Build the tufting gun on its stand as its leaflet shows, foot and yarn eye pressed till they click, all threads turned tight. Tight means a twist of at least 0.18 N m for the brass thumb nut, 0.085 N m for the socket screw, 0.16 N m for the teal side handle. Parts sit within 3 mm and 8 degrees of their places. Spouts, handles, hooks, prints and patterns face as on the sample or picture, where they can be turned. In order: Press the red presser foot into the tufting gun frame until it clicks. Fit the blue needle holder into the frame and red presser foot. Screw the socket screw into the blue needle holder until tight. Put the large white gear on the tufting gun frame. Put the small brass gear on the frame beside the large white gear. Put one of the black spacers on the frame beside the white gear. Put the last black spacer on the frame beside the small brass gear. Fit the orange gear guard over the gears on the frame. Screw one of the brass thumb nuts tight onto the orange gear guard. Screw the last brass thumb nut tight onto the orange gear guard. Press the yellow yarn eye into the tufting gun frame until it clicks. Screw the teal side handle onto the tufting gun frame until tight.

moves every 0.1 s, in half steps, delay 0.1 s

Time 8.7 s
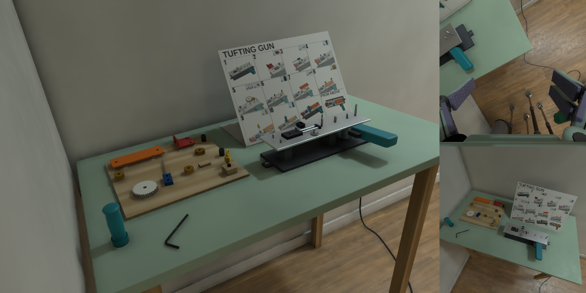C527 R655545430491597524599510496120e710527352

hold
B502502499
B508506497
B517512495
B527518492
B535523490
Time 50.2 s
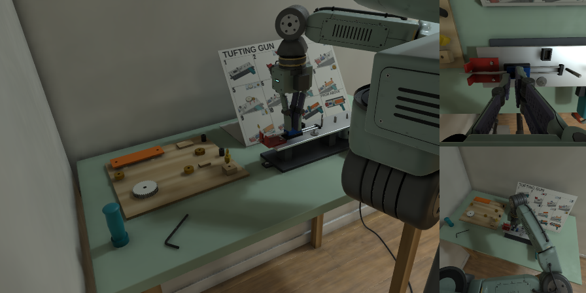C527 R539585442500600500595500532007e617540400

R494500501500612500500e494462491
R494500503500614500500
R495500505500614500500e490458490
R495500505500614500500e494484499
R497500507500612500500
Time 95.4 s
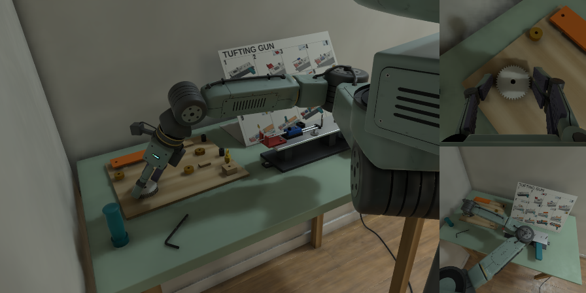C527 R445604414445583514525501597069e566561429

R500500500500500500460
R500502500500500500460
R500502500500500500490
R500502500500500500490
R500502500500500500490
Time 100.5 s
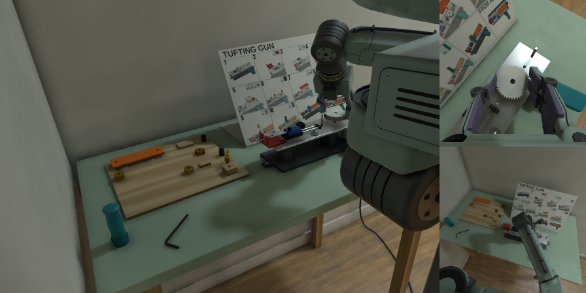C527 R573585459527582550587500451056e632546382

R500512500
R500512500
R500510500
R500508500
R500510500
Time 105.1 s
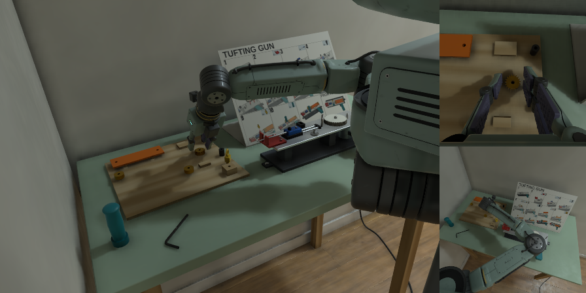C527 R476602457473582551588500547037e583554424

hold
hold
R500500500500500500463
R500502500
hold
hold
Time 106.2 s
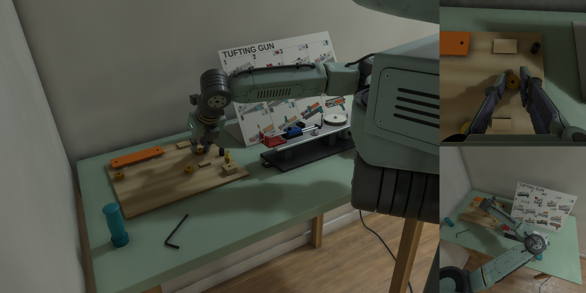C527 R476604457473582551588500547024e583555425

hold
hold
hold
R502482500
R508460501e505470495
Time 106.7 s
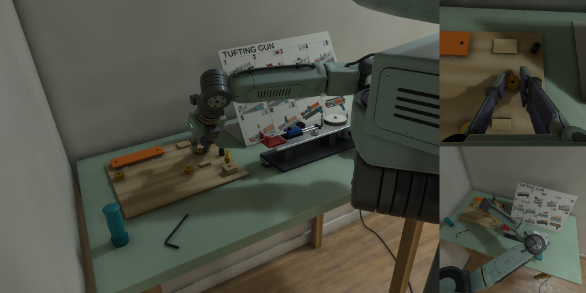C527 R476604457473582551588500547023e583555425

R529440501
R553430503
R576436505500502500500
R593446508500504500500
R603458508500506500500
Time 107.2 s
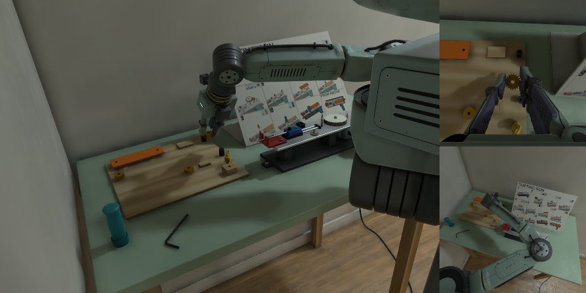C527 R486589458473582551588500547023e593548420

R609466507498510500500
R609474507498516498500e575490442
R611478509500520498500
R613482508500524498500
R615486508500530500500
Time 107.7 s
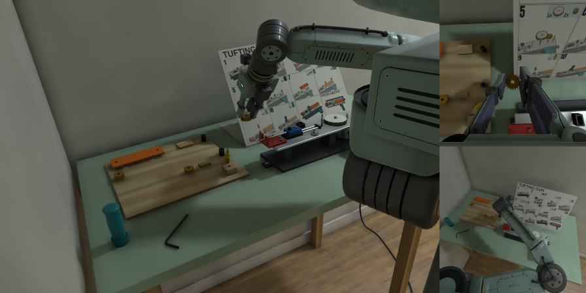C527 R514580460479582554593500537023e614546405

R611488509500536500500e547490443
R613490508500544498500
R615494508500552498500
R613498506500556500500
R609500507500560500500
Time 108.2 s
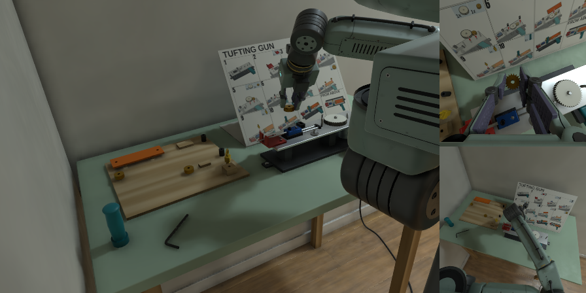C527 R545577462498582558600500503023e626545391

R607502507500566498500e508472478
R596506505500566498500
R590508504500566498500
R576510503500560500500e491476504
R559512502500550500500e487456498
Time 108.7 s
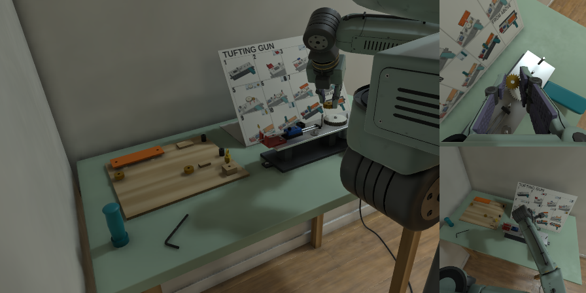C527 R571578464530582549585500448023e629540385

R541510501500536498500e488462500
R527510501500524498500e491484506
R516510501500516500500
R510508500500510500500
R504506499
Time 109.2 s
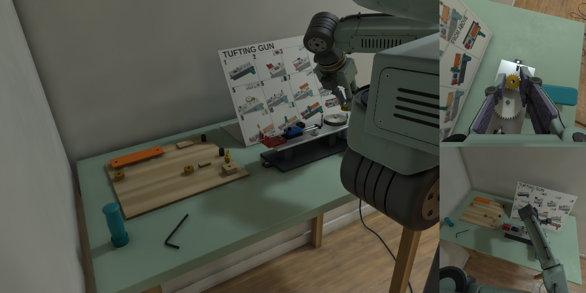C527 R582581464544582537565500424023e627534386

R502506500500502500500
hold
R500502500
hold
hold
hold
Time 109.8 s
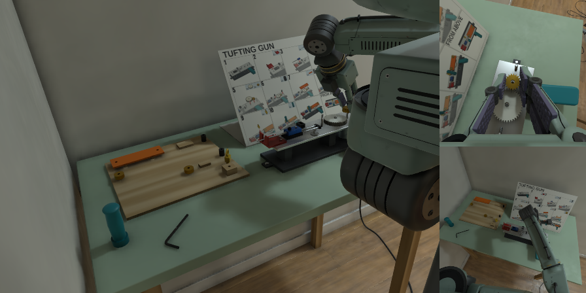C527 R583583464545582536563500423023e626535386

R500502500
R500506500
R500510500
R500510500
R500508500
R500508500
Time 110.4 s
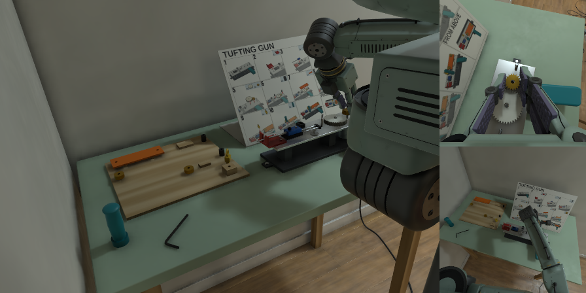C527 R583585464545582536563500423023e627536387

R500510500
R500510500
R500508500
R500508500
R500510500
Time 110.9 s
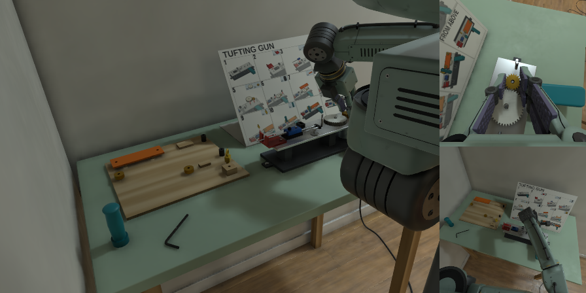C527 R583587464545582536563500423023e627537387

R500510500
hold
hold
R500502500500500500510
R500502500500500500509
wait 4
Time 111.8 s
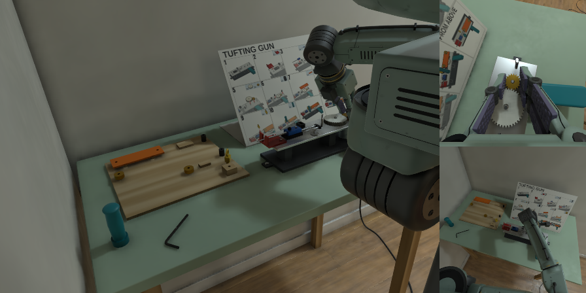C527 R583588464545582536563500423023e627538387

hold
hold
R500500500
hold
R498492500500498500500
R498474500
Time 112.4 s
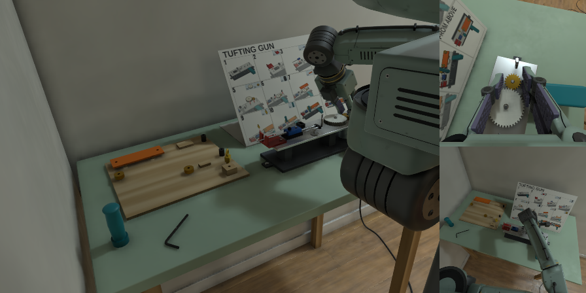C527 R583588464545582536564500423033e627538387

R486460499500486500500
R462458494500466500500e505482483
R438464493500448500495e509488480
R419470490500436500500e509500484
R408478488502430500500e508512490
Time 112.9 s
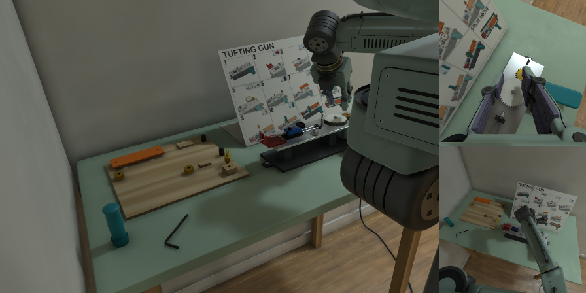C527 R573579463533582547582500443029e628535384

R404484487502432500500e506516499
R400492487502438500500e500516510
R392496485502442502500
R390500485504448501500
R383504484506454501500
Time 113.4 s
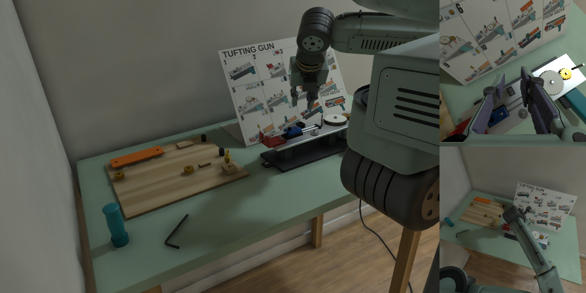C527 R547576459502580559600500497028e628538385

R383510484508462501500e466504551
R383514482511468502500e459500554
R385520482513476504500
R385528482513482506500
R389536483513488506500
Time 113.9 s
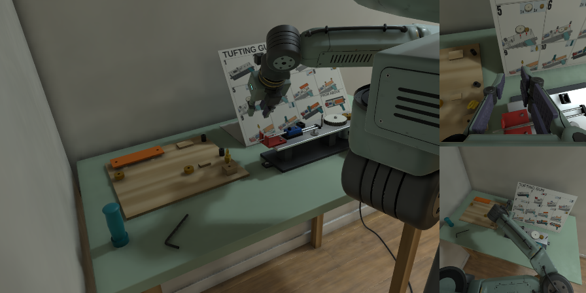C527 R516580454482575564596500527028e618540400

R398546486515492505500
R415554489513496504500
R439554490509498505500
R466546494507500503500
R485536497
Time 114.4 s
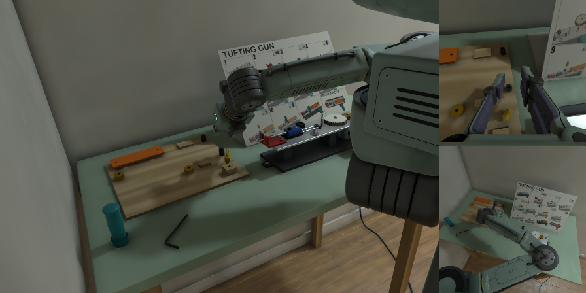C527 R494592451476567571595500532028e599544416

R494524499
R498516500
R500510500
hold
hold
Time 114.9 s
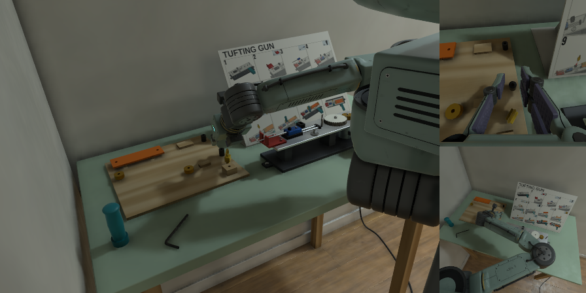C527 R493597451476566571595500532028e596548418

hold
R500512500
R500526500
R500530500
R500524500
R500514498
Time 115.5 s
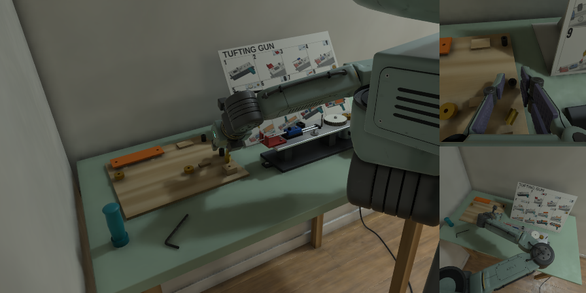C527 R493602451476566571595500532028e596550418

hold
hold
R500500500500500500472
hold
R500502502
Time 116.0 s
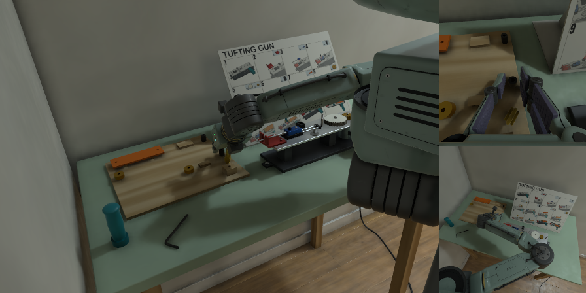C527 R493603451476566571595500532023e596551419

hold
hold
hold
hold
hold
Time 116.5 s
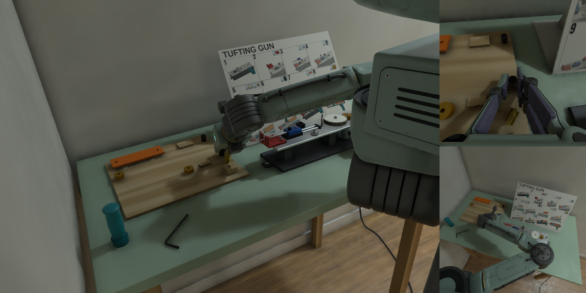C527 R493603451476566571595500532014e596551418

hold
hold
R500482500
R504462499
R513442502500504500500e510460488
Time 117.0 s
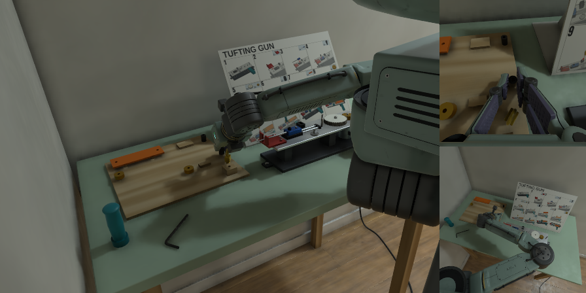C527 R493601451476566571595500532014e596551418

R526432508500510500500
R547424512498518500500
R568428514496524499500
R586436515496532499500
R598446515498536498500
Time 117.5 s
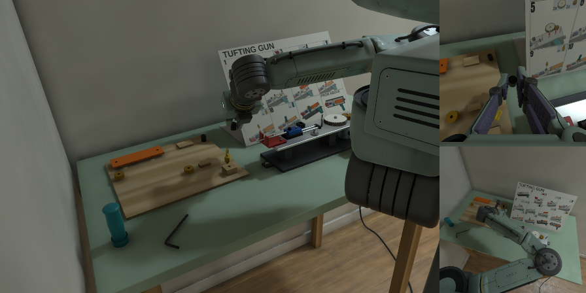C527 R504583453486567573598500518014e602540413

R606456514498538500500
R609466509500540500500
R613476504500540498500e541480454
R616484500502542498500e542482452
R615492496502540498500e540490452
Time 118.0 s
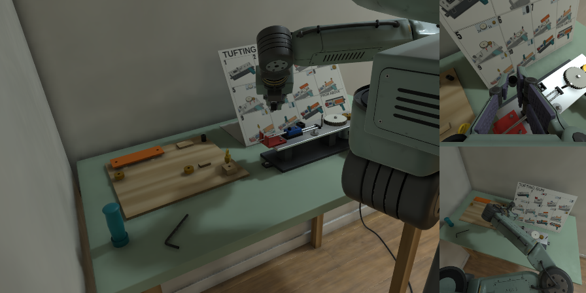C527 R533573456512568572599500484014e614535402

R610498493504540499500e538496453
R594506491504534499500
R578510490502526498500
R554512493502518498500
R535514494502512498500
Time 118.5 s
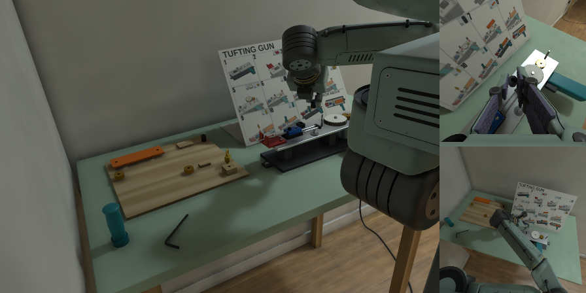C527 R557574454533567567590500456014e624534390

R520514497502508498500
R512510498
R506508499500502500500
R502508500
hold
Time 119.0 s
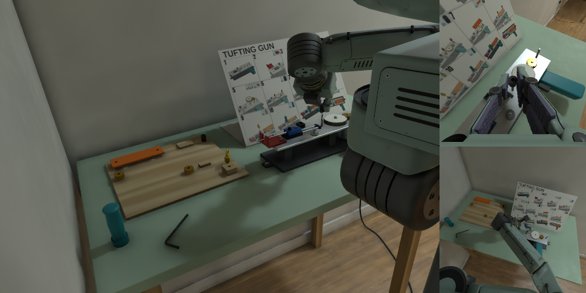C527 R562577453537565566587500451014e626535388

hold
hold
R500502500
R500504498
R500508498498500498500
R500510500
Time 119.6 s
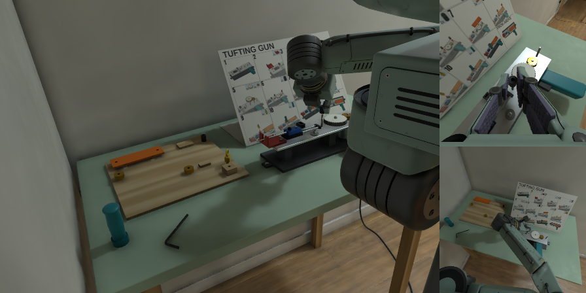C527 R561578453537566566587500451014e626536388

R500510500
R500510500
R500512500
R500512500
R500510500
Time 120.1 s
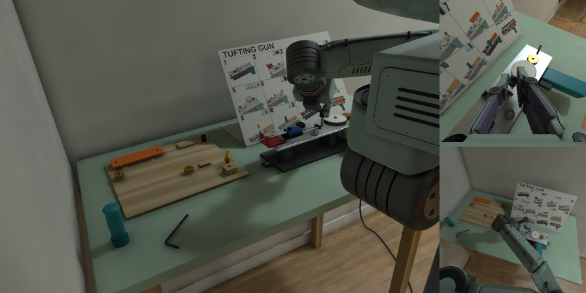C527 R561581453537566565587499451014e626537389

R500510500
R500510500
R500510500
R500510498
R500512498
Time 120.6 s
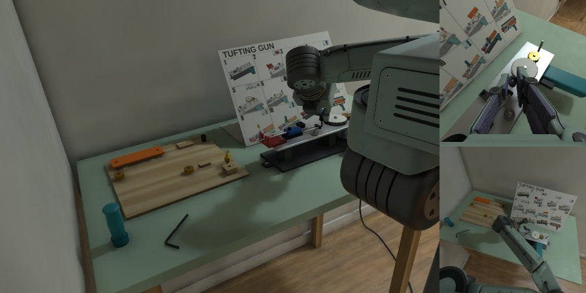C527 R561583453537566565587499451014e626538389

R500510500
R500510500
R500510500
R500512500
R500512500
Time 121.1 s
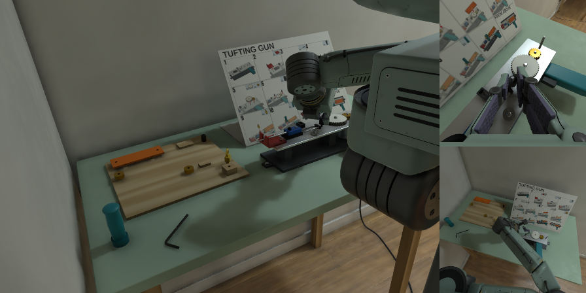C527 R561586453537566565587499451014e626539390

R500510500
R500508500
hold
hold
R500500500
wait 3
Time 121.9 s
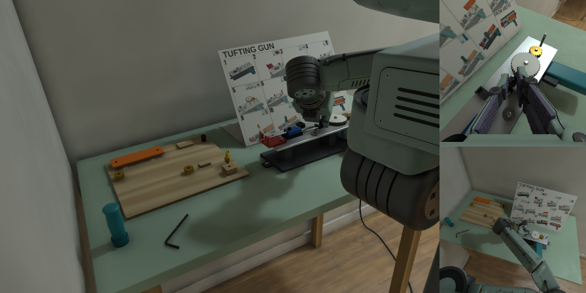C527 R561588453537566565587499451014e626540390

R500500500500500500510
R500500500500500500509
hold
hold
R500492500e498492498
R500476500e496462489
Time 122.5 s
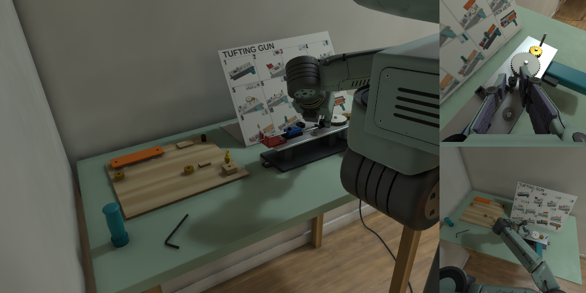C527 R562588453537566565587499451023e626540390

R500460498e495446483
R493454497500498500500e494458487
R473460497498490502505e495476495
R440470492496476503500
R411482491494464503500
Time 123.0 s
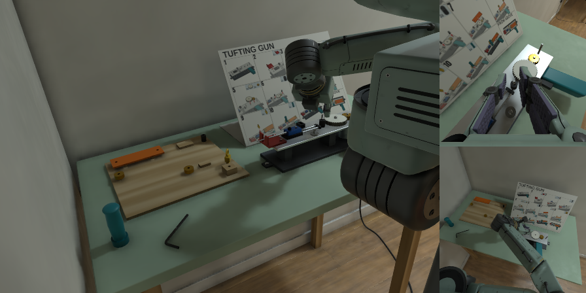C527 R559579452535566566589499454023e624531387

R392494497492458503500
R383502506491458504500
R381506517490458502500
R383510527492460501500
R388512534492464501500e445510556
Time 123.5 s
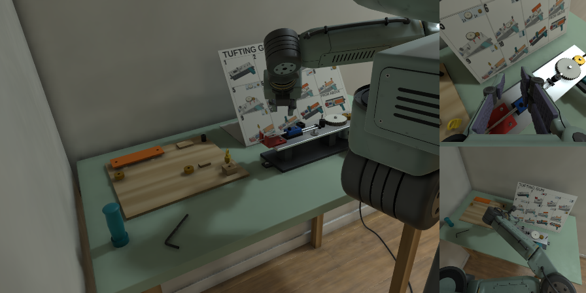C527 R532577453510572569599499487028e616532399

R392516542494466501500e444510553
R393520547494466501500
R395524551494468501500
R404526552494472501500
R408530553496474501500
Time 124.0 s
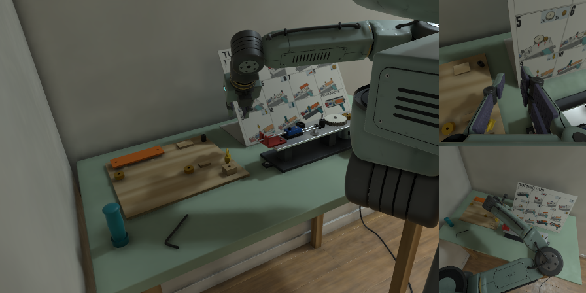C527 R503581463489576564598499518028e600536413

R412538554496476501500e442526537
R421544548498478500500
R443544536498484500500
R464542525498490500500
R482534515500494500500
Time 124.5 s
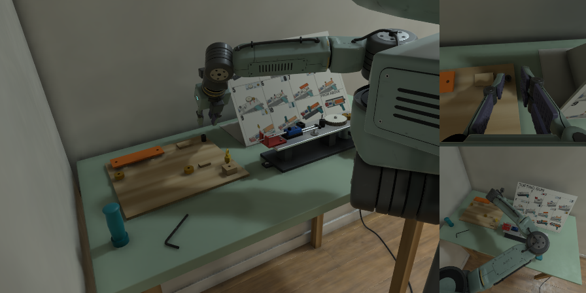C527 R481591475477579557593500537028e584543423

R494524509
R498516502
R500510500
R500504500
hold
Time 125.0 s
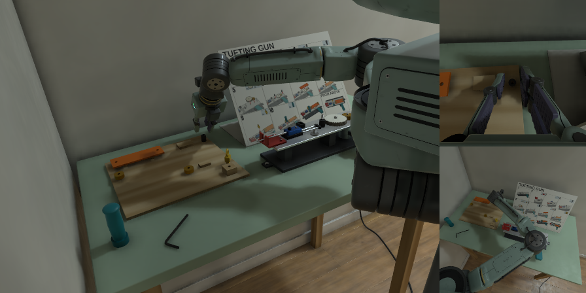C527 R479597477476579556592500540028e582547424

hold
R498514500
R498528500
R498532500
R500524500
R500514500
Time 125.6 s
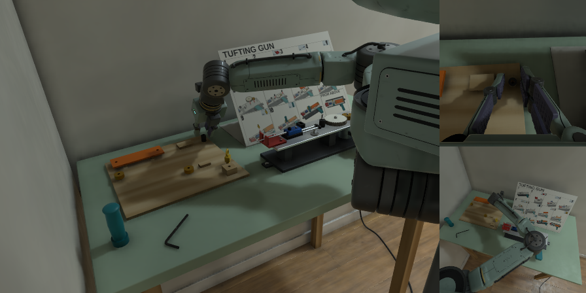C527 R478602477475579556592500540028e582550424

hold
hold
R502500500500500500472
hold
R500502500
